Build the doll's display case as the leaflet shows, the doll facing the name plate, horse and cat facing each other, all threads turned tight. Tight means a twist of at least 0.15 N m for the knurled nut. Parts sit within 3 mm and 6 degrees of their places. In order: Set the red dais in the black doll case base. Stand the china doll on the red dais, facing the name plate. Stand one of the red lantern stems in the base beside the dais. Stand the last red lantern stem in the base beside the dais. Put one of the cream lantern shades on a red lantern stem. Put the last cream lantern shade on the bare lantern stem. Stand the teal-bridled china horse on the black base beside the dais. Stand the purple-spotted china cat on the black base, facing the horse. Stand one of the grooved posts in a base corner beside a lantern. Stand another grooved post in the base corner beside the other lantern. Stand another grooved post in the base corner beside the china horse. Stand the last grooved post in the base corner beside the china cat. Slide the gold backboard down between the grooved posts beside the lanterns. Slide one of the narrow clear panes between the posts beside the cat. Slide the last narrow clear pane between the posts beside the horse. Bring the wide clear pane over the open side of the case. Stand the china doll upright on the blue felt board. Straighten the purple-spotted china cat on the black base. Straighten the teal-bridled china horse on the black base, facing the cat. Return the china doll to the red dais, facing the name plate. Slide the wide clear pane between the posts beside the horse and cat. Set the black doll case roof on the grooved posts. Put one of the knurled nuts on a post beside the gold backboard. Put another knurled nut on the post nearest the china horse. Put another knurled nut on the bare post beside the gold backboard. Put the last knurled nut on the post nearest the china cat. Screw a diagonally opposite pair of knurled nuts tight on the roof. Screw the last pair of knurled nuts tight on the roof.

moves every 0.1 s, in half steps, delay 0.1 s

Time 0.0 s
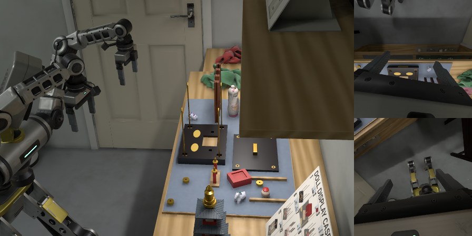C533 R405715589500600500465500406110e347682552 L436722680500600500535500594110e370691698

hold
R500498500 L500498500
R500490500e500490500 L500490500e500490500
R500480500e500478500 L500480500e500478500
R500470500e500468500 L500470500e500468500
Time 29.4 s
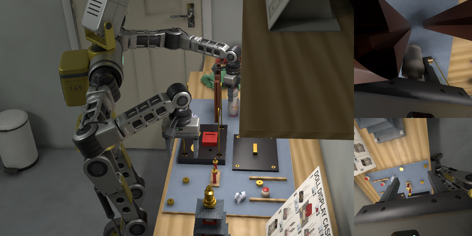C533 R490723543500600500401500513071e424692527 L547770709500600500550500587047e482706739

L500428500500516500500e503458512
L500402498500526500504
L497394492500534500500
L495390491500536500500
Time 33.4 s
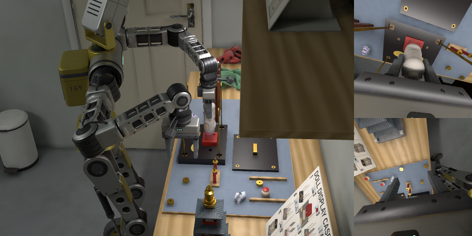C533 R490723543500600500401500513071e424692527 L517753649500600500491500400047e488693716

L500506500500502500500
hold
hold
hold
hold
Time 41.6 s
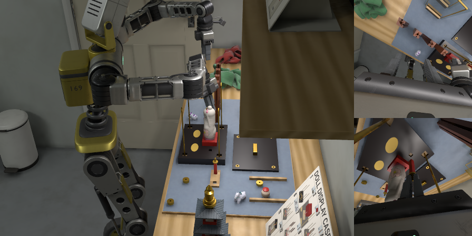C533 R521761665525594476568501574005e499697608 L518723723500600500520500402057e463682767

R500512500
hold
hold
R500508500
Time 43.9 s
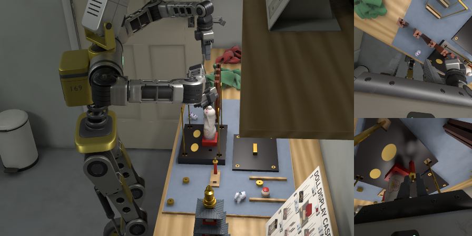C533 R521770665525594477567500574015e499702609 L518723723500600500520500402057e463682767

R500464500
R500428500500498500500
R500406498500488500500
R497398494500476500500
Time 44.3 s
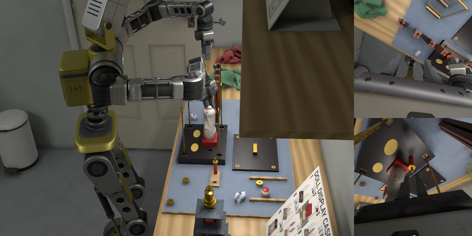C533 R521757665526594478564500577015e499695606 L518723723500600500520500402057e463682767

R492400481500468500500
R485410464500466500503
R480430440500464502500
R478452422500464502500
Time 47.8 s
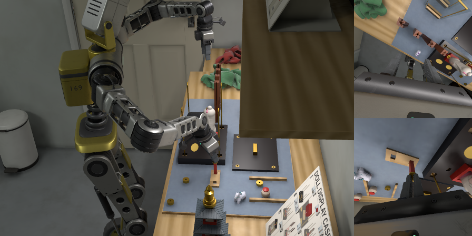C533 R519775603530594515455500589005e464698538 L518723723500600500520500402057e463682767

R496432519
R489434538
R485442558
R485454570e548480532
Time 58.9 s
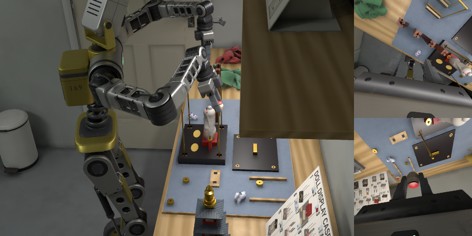C533 R523721610536593492520500598029e476681548 L518723723500600500520500402057e463682767

R460520568502464502500
R472530562500464500500e518502518
R481540555500464500500
R492554545500464502500
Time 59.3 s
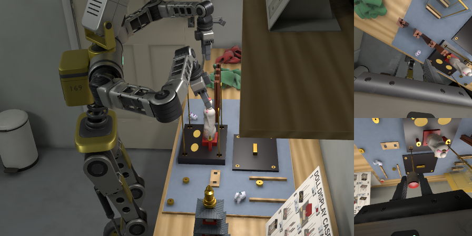C533 R515727626536593504489500599029e481682553 L518723723500600500520500402057e463682767

R501566538500464502500
R510576529500464502500
R513584521500466502500
R509590511500472502500
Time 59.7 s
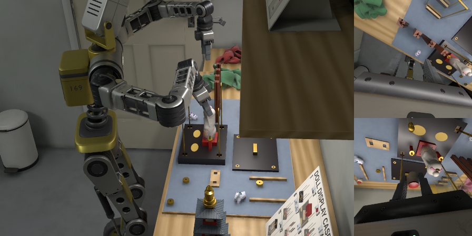C533 R516741632532594512465500594029e483688555 L518723723500600500520500402057e463682767

R503592506500480500500e498540496
R500582502502490500500e498532500
R500566500
R500538500
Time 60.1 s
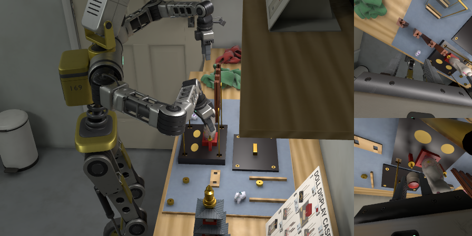C533 R516760633530594516454499589029e483696555 L518723723500600500520500402057e463682767

hold
hold
hold
hold
R502512500
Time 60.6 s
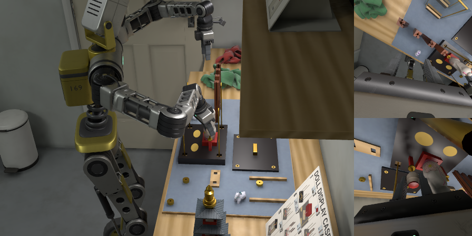C533 R516763634530594516454499589029e483699555 L518723723500600500520500402057e463682767

R502524500
R500528500
R500524500
R498516500
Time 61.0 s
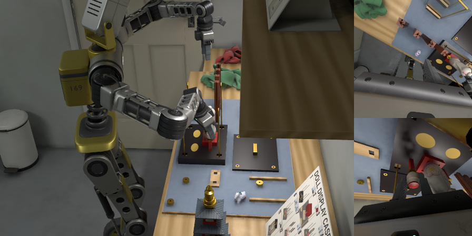C533 R517768633530594516454499589029e483701556 L518723723500600500520500402057e463682767

hold
hold
hold
R500502498500500500511
hold
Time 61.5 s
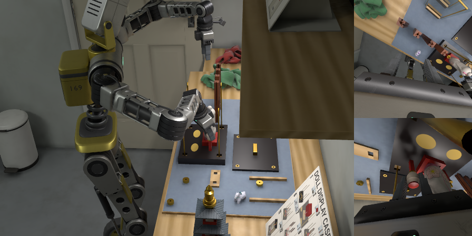C533 R517769633530594516454499589031e483702556 L518723723500600500520500402057e463682767

hold
hold
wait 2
R500470500
R500436500
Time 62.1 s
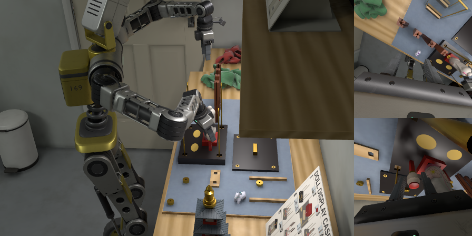C533 R516769633530594516454499589040e483702556 L518723723500600500520500402057e463682767

R500412502e501454496
R500402502
R500396500
R500396498
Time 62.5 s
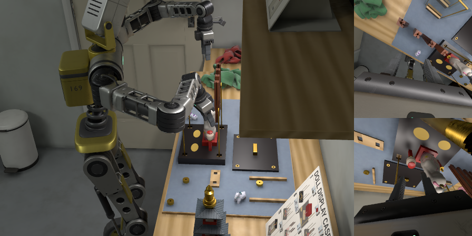C533 R517749633531594516454499589040e483693555 L518723723500600500520500402057e463682767

R503400494498504500500
R506406487498510500500
R512416468500516500500e485458490
R519428445500520500500
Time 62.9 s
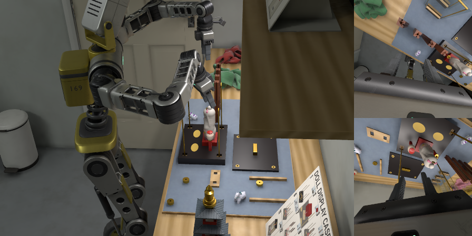C533 R518725630532594514460500592040e481682553 L518723723500600500520500402057e463682767

R525444424500524500500
R529458412500524500500
R532470403500524500500
R532480399500526500503
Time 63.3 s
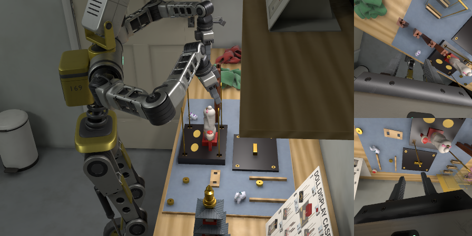C533 R524715611534594508478500597040e472680545 L518723723500600500520500402057e463682767

R532486399500526500500
R532490399500526500500
R529494398498528500500
R529496396498528500500
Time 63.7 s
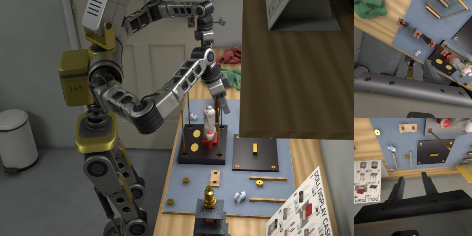C533 R531712588534594501498499600043e464683539 L518723723500600500520500402057e463682767

R527500396498530500500e472502483
R525502396500532500503
R525502396500532500500
R523506396498534500500
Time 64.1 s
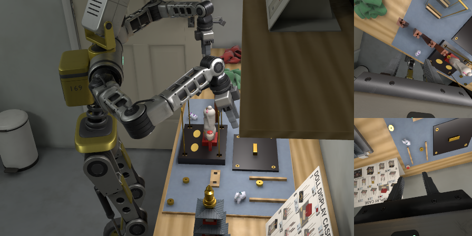C533 R536712568533594494519499598046e459683536 L518723723500600500520500402057e463682767

R523508396498534498500
R521508397500534498500
R519508395500534500500
R519506395498534500503
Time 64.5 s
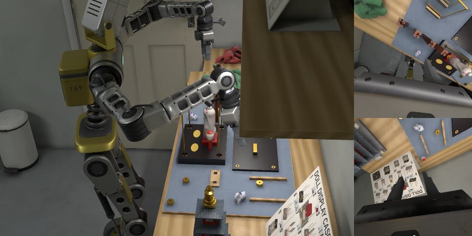C533 R540714544531594486544499590046e457685535 L518723723500600500520500402057e463682767

R520506401498534500500
R517506407500532498500
R515504426500524498500e517490510
R511502446498518500500
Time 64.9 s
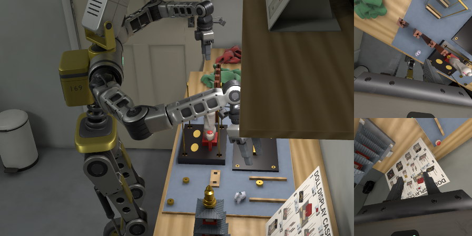C533 R544716523526594479565499576049e460685536 L518723723500600500520500402057e463682767

R507500473
hold
hold
hold
B500500501
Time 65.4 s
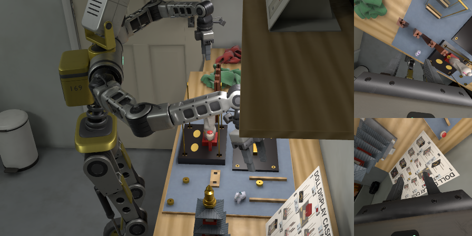C533 R545716517524594476569500573049e463683538 L518723723500600500520500402057e463682767

B506500511
B515500529
R507500505500500500500 L502502504 B524501545
L503504506498498500500 B527501551
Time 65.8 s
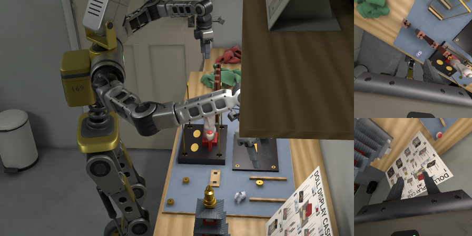C533 R553716523526594478566500575049e470683540 L518722727501600500523500403057e461682770

B525501548
L498498498 B518501535
B509501516
R495500495 L499498496
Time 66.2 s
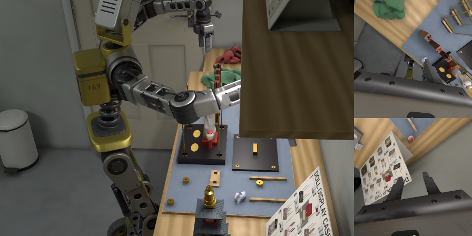C533 R582716548528594481555500584049e496683552 L518723745500600499538499407057e455682779

hold
hold
hold
hold
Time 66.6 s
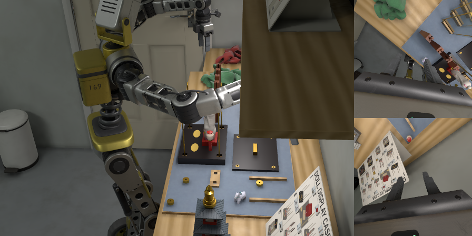C533 R582716548529594481554500584049e497683553 L517723745501600500538499407057e455682779

hold
hold
R498534500
R498572500
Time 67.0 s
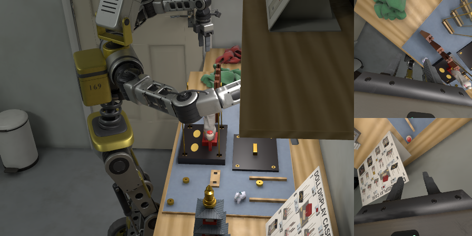C533 R582716548529594481554500584049e497683553 L517723745501600500538499407057e455682779

R498596496
R498604498
R498606500
R500606500
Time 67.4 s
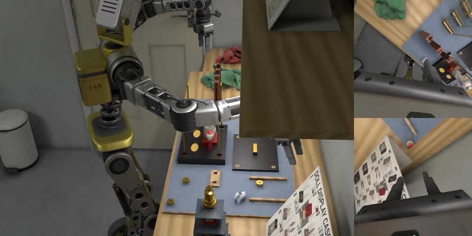C533 R581738548529594481554500584049e494689550 L517723745501600500538499408057e455682779

R500608500
R500608500
R502606500
R502602500
